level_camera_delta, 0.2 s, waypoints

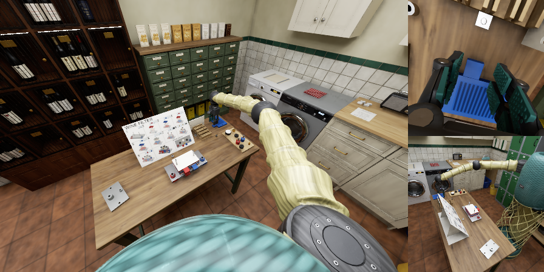R 84 747 947, 0 100 0, -57 0 82, 47. Base. Camera 812, 0 70 71, 100 0 0

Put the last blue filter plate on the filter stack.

R501506500500500500500 B500500500
